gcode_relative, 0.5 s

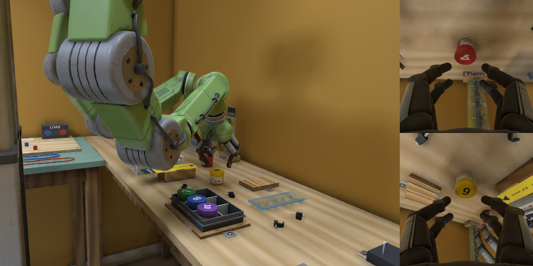R 470 111 78, 34 31 -89, -67 75 1, 56, tips 19 -36 146, 18 36 146, -18 35 146, -18 -35 146. L 541 280 81, 45 2 -89, -4 100 0, 56, tips 18 36 147, 18 -36 146, -18 -36 147, -18 35 147. Base. Camera -37 -668 333, 48 86 -19, 88 -48 4

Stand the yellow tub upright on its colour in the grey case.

T1 G91 G1 X-1.1 Y-0.4 Z-20.9 A-0.5 B-0.1 C-0.5 S56.2
T2 G91 G1 X0.0 Y0.0 Z0.0 A0.0 B0.0 C0.0 S55.7
